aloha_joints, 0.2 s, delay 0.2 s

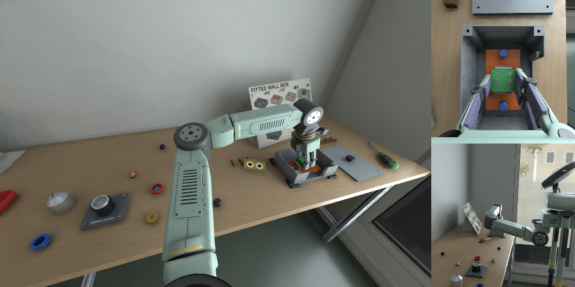R joints 3 100 83 90 81 75 -4, 585 -503 50, 0 -36 -93, -100 1 0, 43. Torso joints 597. Base. Head -16 37. Camera 239 -23 490, 77 -21 -61, -27 -96 0
[0.058, 1.747, 1.456, 1.567, 1.420, 1.312, -0.064, 0.36, 0.597, 0.000, 0.000, 0.000, -0.272, 0.652]

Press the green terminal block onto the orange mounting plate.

[0.057, 1.746, 1.457, 1.568, 1.422, 1.311, -0.065, 0.58, 0.597, 0.000, 0.000, -0.001, -0.271, 0.652]
